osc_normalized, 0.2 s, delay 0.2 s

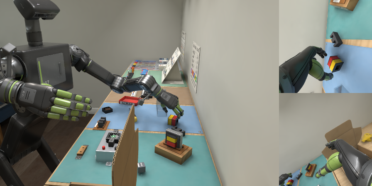R 476 -308 335, 43 81 -41, 90 -42 11, 96, tips 15 -12 123, 21 106 124, 4 106 125, -13 107 122, -28 104 102. L 609 283 69, 14 56 -82, -95 30 5, 67, tips 15 -6 124, 24 -88 125, 6 -88 125, -10 -40 65, -22 -39 58. Base. Camera 853 -764 551, -36 87 -33, 92 38 0

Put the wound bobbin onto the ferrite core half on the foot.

[0.000, 0.000, 0.000, 0.000, 0.000, 0.000, -1.00, 0.000, 0.000, 0.000, 0.000, 0.000, 0.000, 0.000, 0.000, 0.000, 0.000, 0.000, 0.000, 0.000, 0.000, 0.000, -0.028, 0.008, 0.032, -0.017, -0.010, -0.351, -0.39, 0.000, 0.000, 0.000, 0.000, 0.000, 0.000, 0.000, 0.000, 0.000, 0.000, 0.000, 0.000, 0.000, 0.000, 0.000, 0.000, 0.000, 0.000]
